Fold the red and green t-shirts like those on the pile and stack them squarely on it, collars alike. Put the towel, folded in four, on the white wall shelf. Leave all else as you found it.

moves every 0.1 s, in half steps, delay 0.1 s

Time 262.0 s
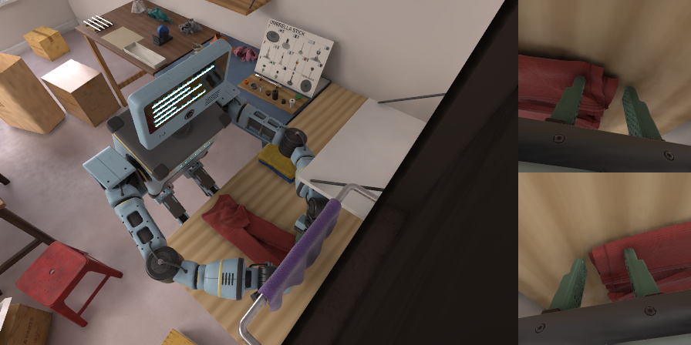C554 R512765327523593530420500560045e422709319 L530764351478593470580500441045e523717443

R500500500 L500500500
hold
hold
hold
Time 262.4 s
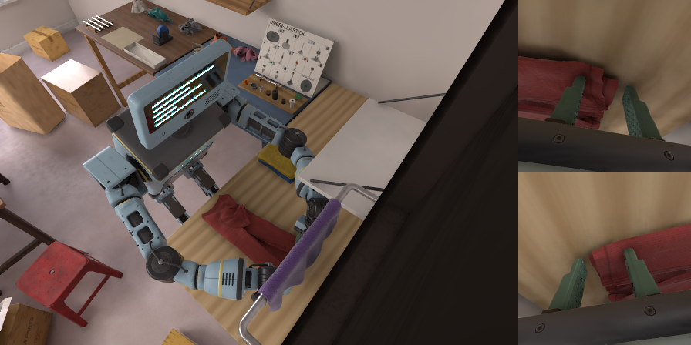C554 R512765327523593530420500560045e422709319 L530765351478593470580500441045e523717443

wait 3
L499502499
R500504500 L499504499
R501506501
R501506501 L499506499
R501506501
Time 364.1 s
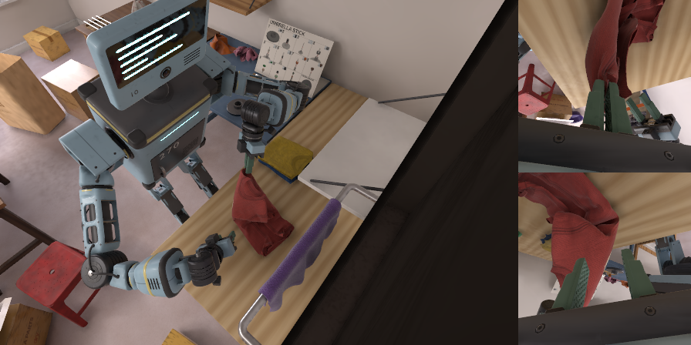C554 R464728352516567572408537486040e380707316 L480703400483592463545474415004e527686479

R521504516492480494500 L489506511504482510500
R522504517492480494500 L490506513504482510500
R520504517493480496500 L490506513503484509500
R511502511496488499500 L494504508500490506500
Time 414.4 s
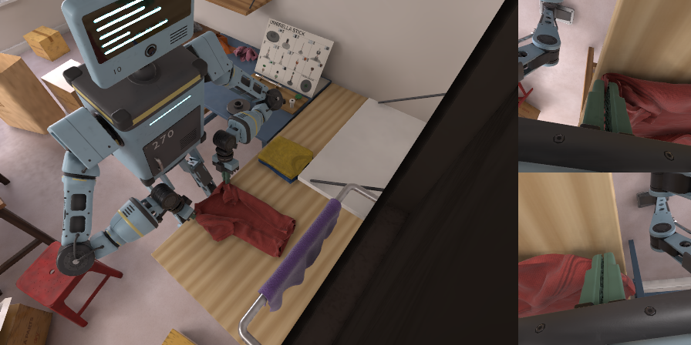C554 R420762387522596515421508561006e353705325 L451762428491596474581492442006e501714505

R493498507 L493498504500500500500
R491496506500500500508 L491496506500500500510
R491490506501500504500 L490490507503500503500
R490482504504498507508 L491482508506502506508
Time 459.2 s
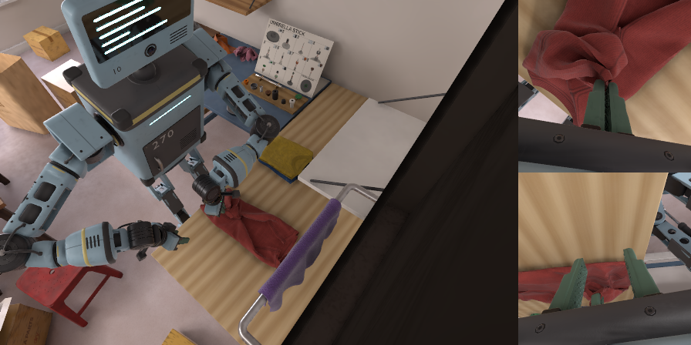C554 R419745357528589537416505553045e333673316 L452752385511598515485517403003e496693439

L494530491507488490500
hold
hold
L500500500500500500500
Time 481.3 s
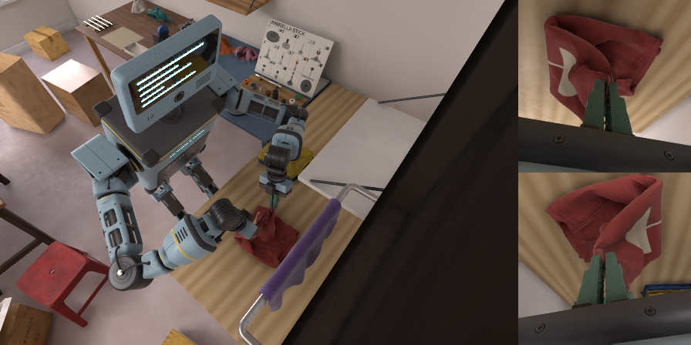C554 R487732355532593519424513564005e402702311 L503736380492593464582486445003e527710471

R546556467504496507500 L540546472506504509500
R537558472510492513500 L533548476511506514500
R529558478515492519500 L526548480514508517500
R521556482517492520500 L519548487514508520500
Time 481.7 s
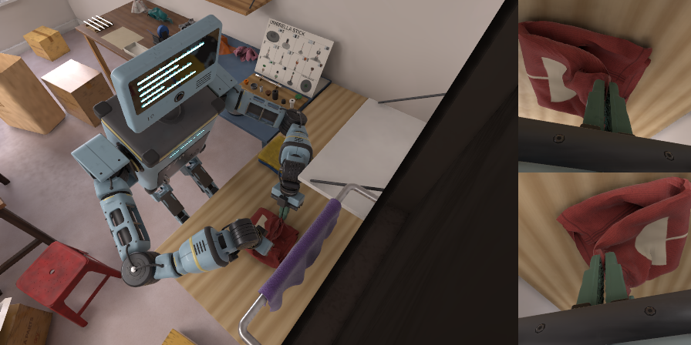C554 R495742349526594523421506561005e408706315 L511745375485594469581494442003e525713467

R517552486515490521500 L514544492515508521500
R511548492515490521500 L511540494517510520500
R509544494515492519500 L507538496517510520500
R504544496514492517500 L504536499515508519500
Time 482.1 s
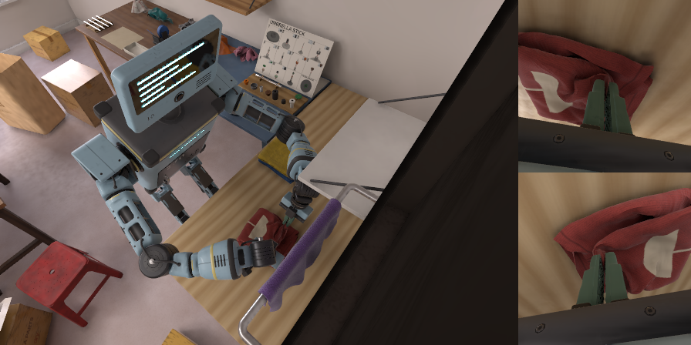C554 R499755345507592538418484554005e417708322 L515756372466593483575516436003e522714459

R503540497511492517500 L501534499513508516500
R500526500507496510500 L501522499507506510500
hold
hold
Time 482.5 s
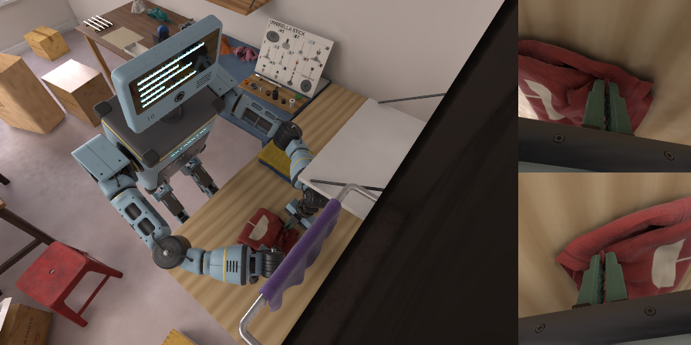C554 R500762345496590544418472549005e425709329 L515761372457590491570528434003e519715451

hold
hold
R506496494497500500500 L509496497500498497500
R510490490496500499500 L516492496
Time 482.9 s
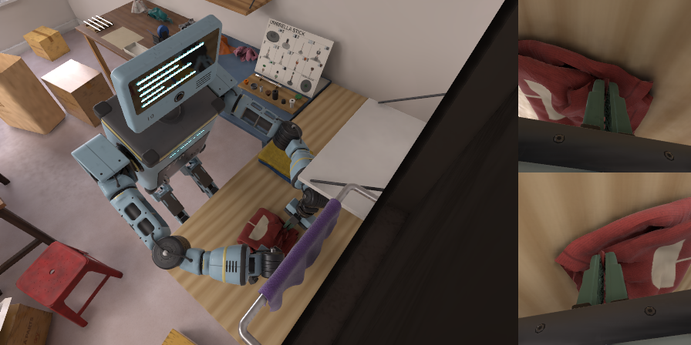C554 R500761345497590544418473550005e425709329 L515761372457590491570527434003e519715451

R510492490 L518494493500498497500
R510500490500500500507 L516500490499498499510
R510502493499500499500 L513502490499500499508
R509498494497502497510 L510500493497500497511
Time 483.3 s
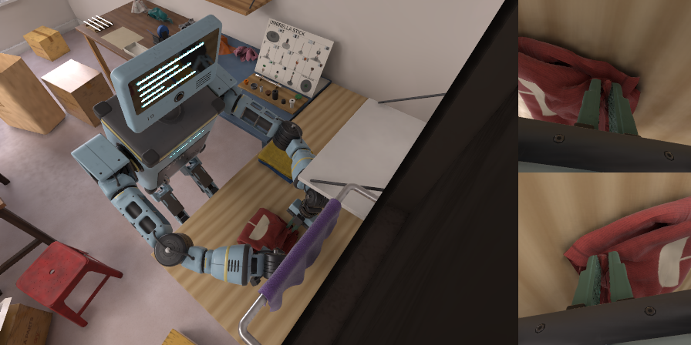C554 R502760343497590543417474550012e427707330 L519760370459591490572525435013e519713450

R510496493496502496500 L509496492497498494500
R511496492496502493504 L511494492496496493509
R516494490493504490500 L516492487493496490500
R519490485490506487500 L521490485490494487500
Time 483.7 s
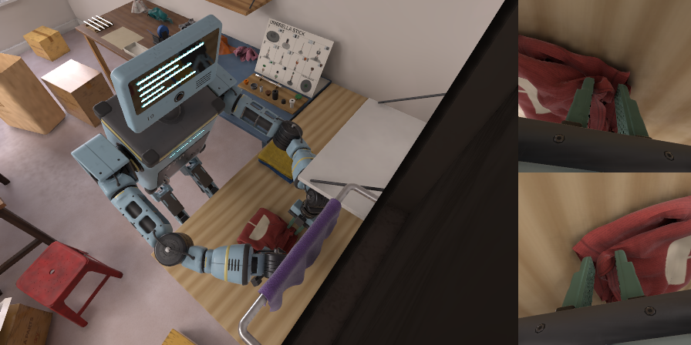C554 R505760341502592540417479552026e427707330 L521760368463592487574521436026e519712449

R521486485487508484500 L523486480487494484500
R520484483486508483504 L526484483486492483504
R516480479483510480500 L527480490485490479500
R509476477485510479500 L527478496485490479500
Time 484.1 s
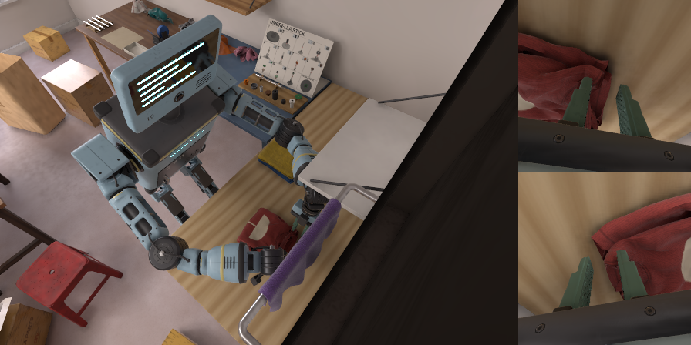C554 R509756338515594531419494558030e424706327 L526756365475594476579505439030e520711452

R503484486490506484500 L516484499490494487500
L504494499496498496500
hold
R500500500
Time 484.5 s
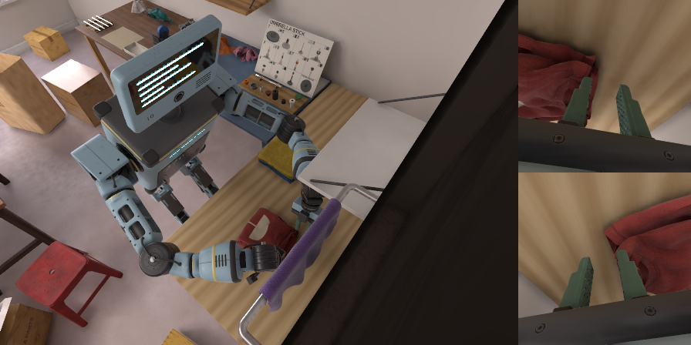C554 R510754335525594524421505561030e419706322 L529754364484594470581495442030e522711456

hold
hold
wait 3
R486494522504502496485 L475492503494500503485
R471488545507502490470 L449488505489500506470
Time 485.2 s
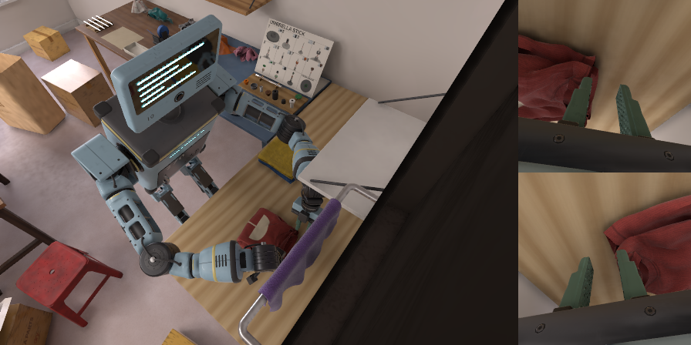C554 R509753336525594524421505561029e419706322 L529753364484594469581495442029e522711456

R458492558509502492500 L435492513489500506500
R455500557509500494500 L435502519491500506500
R461514546506498500500 L446514519497502508500
R470524532506496506500 L462524518503504509500
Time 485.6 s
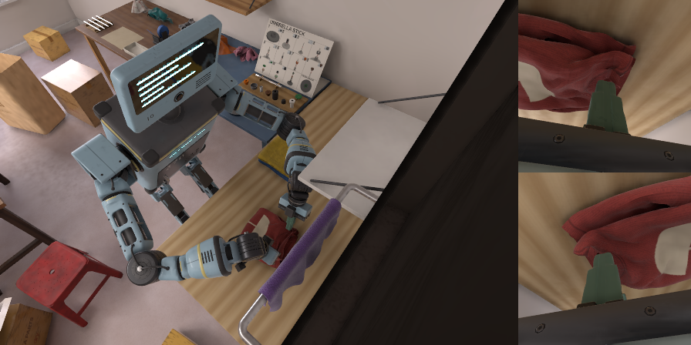C554 R500752348530591530422506562000e409710317 L515753367480591462581494442000e523715464

R483534517507496507500 L479532512504504507500
R496534504506496506500 L494534503506504506500
R509524492 L509524492504502504500
R519510482 L521512485
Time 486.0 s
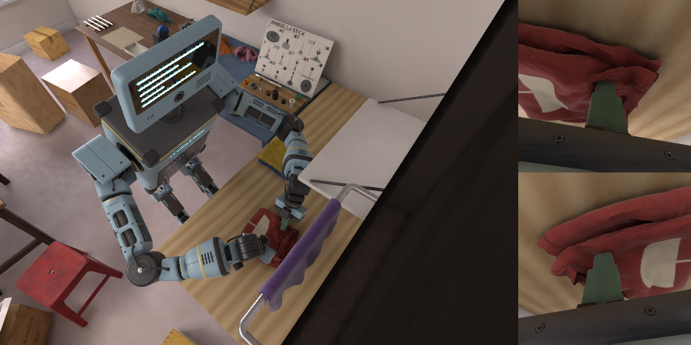C554 R498759351525591534420500560000e407714318 L512759369475591466580500440000e522719465

R526504478 L527504479
R527502479 L529502478
R527502479501500501500 L529502481
R527502479 L529502481
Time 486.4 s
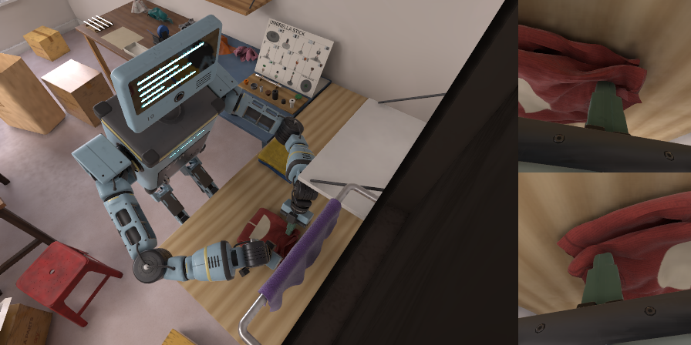C554 R503760346525591534420500560000e411713320 L517760365474590466580501440000e521718460

R527502479 L529502481
R527502479 L527502479
R529500481 L527500479
R527498479499500499510 L527498479499500499510
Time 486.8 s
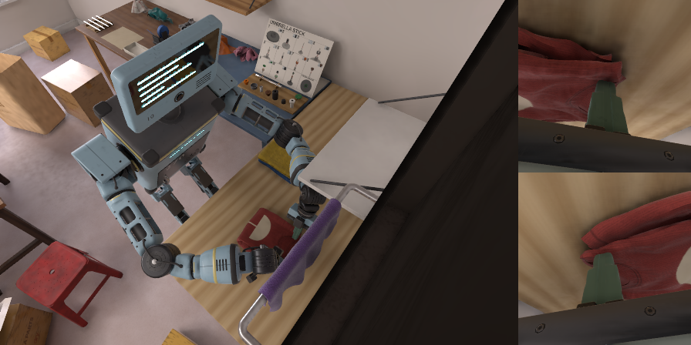C554 R509761341525591534420499560000e417712323 L523761360474591466580500440000e520716455

R520490478496502496500 L527490488497498494500
R512482478493504493500 L524482493494496491500
R504486484494504494500 L516484499
L506494500499498499500
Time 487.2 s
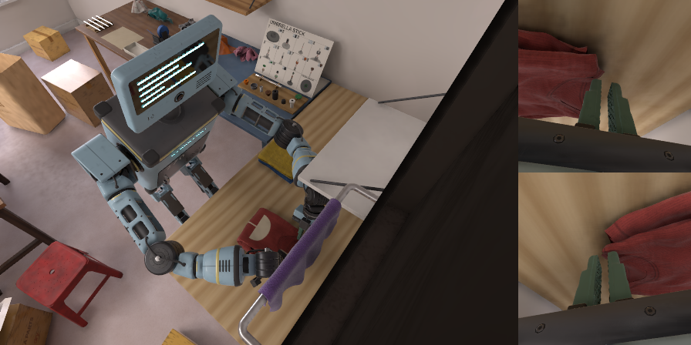C554 R513758337528591532421503561010e420709325 L528759358478591464581496441010e520713452

hold
R500500500
hold
hold
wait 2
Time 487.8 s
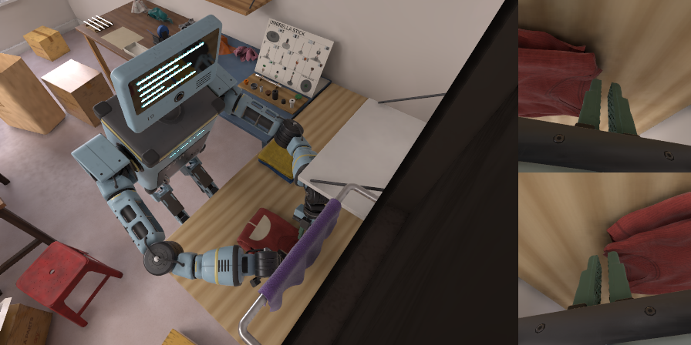C554 R513758337529591531421504562010e420709324 L529758358478590463581496442010e520713452

hold
R500498500
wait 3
R496496499496492496530 L501496504497508494520
R492492497489486491500 L501490510496514487500
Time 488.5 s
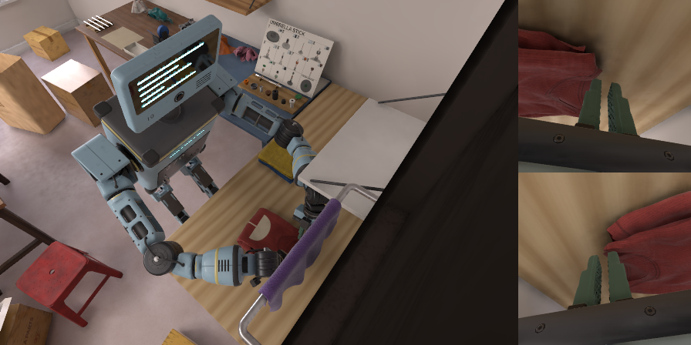C554 R513758337529591531421504562010e420709324 L529758358478590463581496442010e520713452

R489490497486482491500 L500488511496516484500
R490490498486482491500 L500490511496518484500
R492490497487482490500 L501490510495518486500
R490492496489482491500 L501490510495518486500
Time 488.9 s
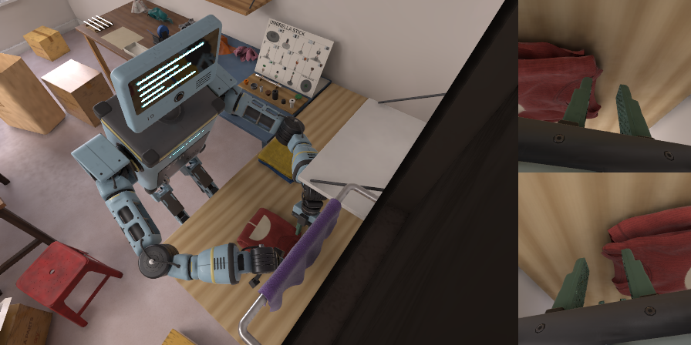C554 R511756336531591526415515551040e417708322 L529756360484591463573486433030e522713456

R492494497487482493500 L498492510496518484500
R493494499486484491500 L498492510496518484500
R492492500487482490500 L500492508495516486500
R492494500489482491500 L500494508495516486500
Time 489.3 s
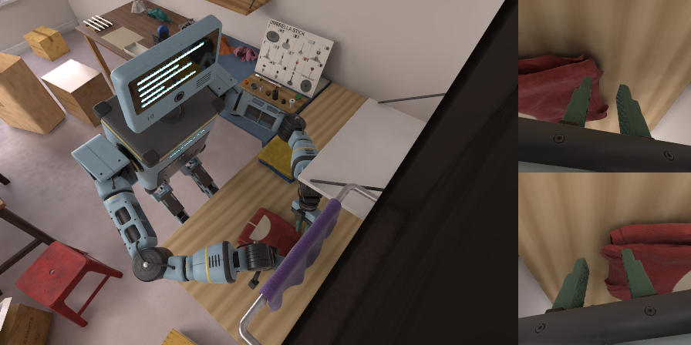C554 R509754336534591521411525537040e413708319 L529754362489591461561475425030e523712460

R494496500487482493500 L498498510497518486500
R494498500486482491520 L499498507497518486520
R494498500487482493500 L497498506497518486500
R494500503489482494500 L497498506497518486500
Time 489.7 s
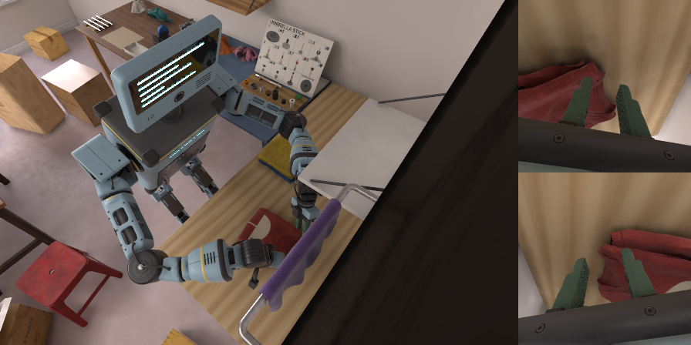C554 R508753336538591517408534522041e410708317 L529753364494591459547467418032e524712463

R496500504487482496500 L499500507499520487500
R494500503486482497500 L497500508500520486500
R496500501487480496500 L496500507500518486500
R496500501487480496500 L497500506500518486500
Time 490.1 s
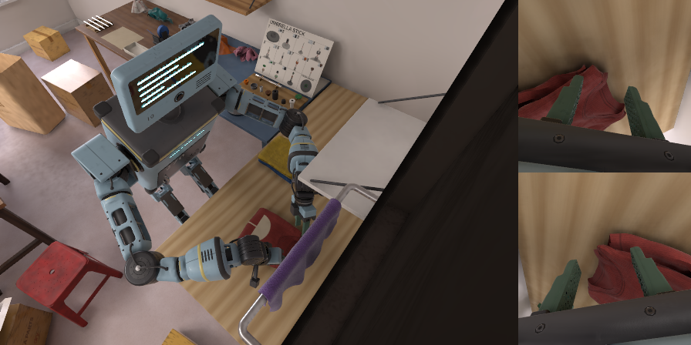C554 R506753336539591514408538506060e409707316 L528753366498591459531461413050e525711465

R494500503486482497500 L497500506502520487500
R496498504486482497500 L496500504502520487500
R496500501487480496500 L496500504499518487500
R496500501489480497500 L494500506499518487500
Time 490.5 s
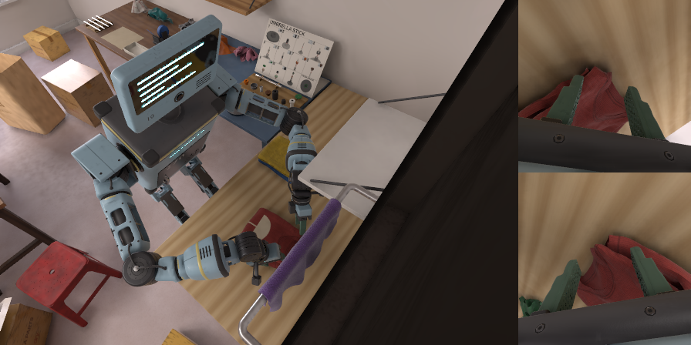C554 R505753337540591510409541488060e408706315 L527753367501591459514460410050e526710466

R494500503487482498500 L496500507500520486500
R496500504486482497500 L497500506500520486500
R496500504487480496500 L497500506502518487500
R496500501487480496508 L496500504502518487500
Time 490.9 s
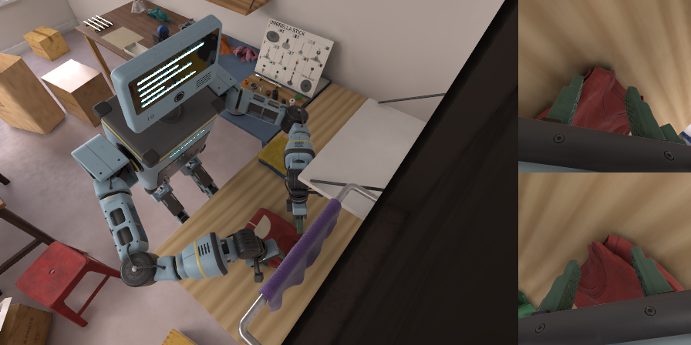C554 R504753337541591507414541471060e407706315 L526753368505591458497458409050e526709468

R496500501487482498500 L494500503502520487500
R497502503486482500500 L494500503502520487500
R497500506486482503500 L496500504504518487500
R497502506486482503500 L496502504504518487500
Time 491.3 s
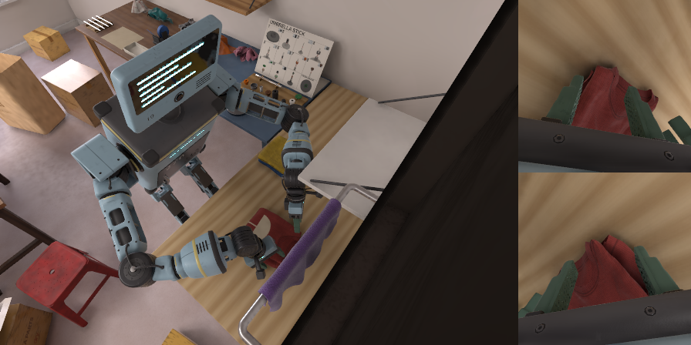C554 R503753338542591504420539455068e406705314 L525753369507591458480460410050e527708469

R499504504486480503500 L496504501504518487500
R497506506486480503500 L496504501506518489500
R497504506486482503500 L493504501504518490500
R499504507486482503500 L493506501503518489500
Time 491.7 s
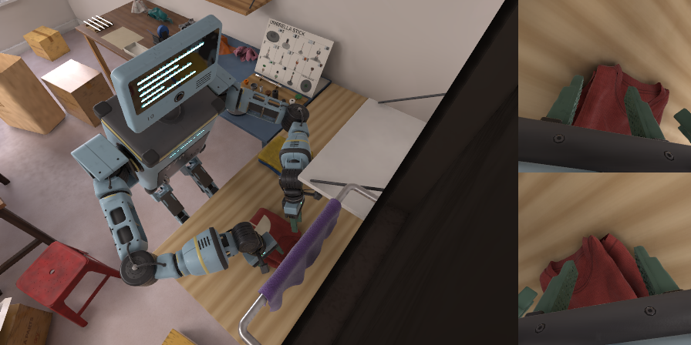C554 R503754339540592500427532440068e407704314 L525754370511591461464466413050e527707468

R500504506486482503500 L494506500504518487500
R500506506486482503500 L494506500506518489500
R499508507487482504500 L494506500506518489500
R500508508487482504500 L494506500503518489500
